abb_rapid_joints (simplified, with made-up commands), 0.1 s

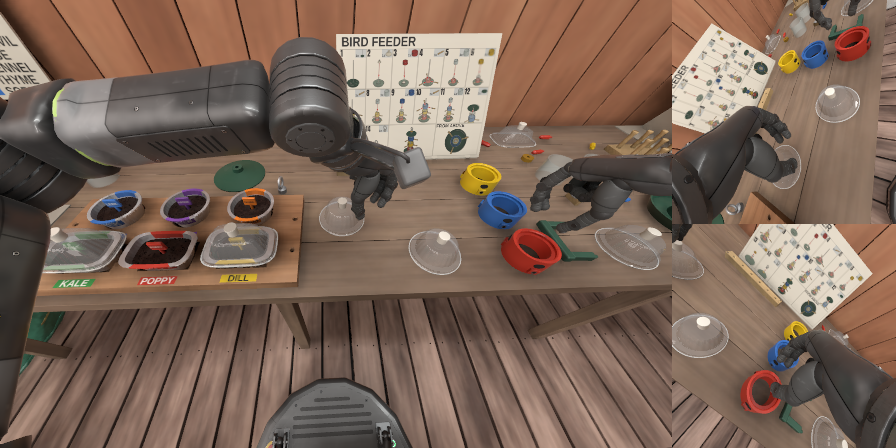R joints 119 94 -82 124 90 -77 22, 408 -384 117, 1 1 -100, 99 17 1, 32, tips 15 23 124, 24 70 125, 6 70 125, -10 40 66, -21 39 59. L joints 115 19 -83 109 80 -71 48, 443 -79 113, 0 0 -100, -68 73 0, 32, tips 15 -23 124, 24 -70 125, 6 -71 125, -10 -40 66, -21 -40 59. Torso joints 162. Base. Camera 174 -6 395, 63 -3 -77, -4 -100 1
T_ROB_R: MoveAbsJ [119.4,94.1,-81.7,124.3,90.5,-77.3,22.1], v10, fine, tool0;
T_ROB_R: g_MoveTo 32.1;
T_ROB_R: Set_thumb [15.2,23.0,124.5];
T_ROB_R: Set_index [23.8,70.1,125.4];
T_ROB_R: Set_middle [6.1,70.1,125.3];
T_ROB_R: Set_ring [-9.6,40.3,65.5];
T_ROB_R: Set_little [-21.3,38.8,59.3];
T_ROB_L: MoveAbsJ [115.3,18.8,-82.8,108.9,79.5,-70.7,48.0], v10, fine, tool0;
T_ROB_L: g_MoveTo 32.1;
T_ROB_L: Set_thumb [14.9,-23.2,124.4];
T_ROB_L: Set_index [23.7,-70.1,125.1];
T_ROB_L: Set_middle [6.2,-70.5,125.5];
T_ROB_L: Set_ring [-9.7,-39.9,65.8];
T_ROB_L: Set_little [-21.1,-39.6,59.2];
Set_torso [161.9];
Set_base [0.0,0.0,0.0];

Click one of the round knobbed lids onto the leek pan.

T_ROB_R: MoveAbsJ [117.5,98.5,-81.2,116.8,91.8,-76.3,12.2], v400, fine, tool0;
T_ROB_R: Set_thumb [15.1,23.4,124.7];
T_ROB_R: Set_index [23.8,70.2,125.3];
T_ROB_R: Set_middle [6.1,70.0,125.3];
T_ROB_R: Set_ring [-9.6,40.3,65.1];
T_ROB_R: Set_little [-21.2,39.0,59.0];
T_ROB_L: MoveAbsJ [114.5,9.1,-82.6,102.4,78.8,-69.6,46.2], v400, fine, tool0;
T_ROB_L: g_MoveTo 32.2;
T_ROB_L: Set_thumb [15.0,-23.1,124.4];
T_ROB_L: Set_index [23.7,-70.2,125.1];
T_ROB_L: Set_middle [6.1,-70.6,125.5];
T_ROB_L: Set_ring [-9.7,-39.8,65.7];
T_ROB_L: Set_little [-20.9,-39.6,59.3];
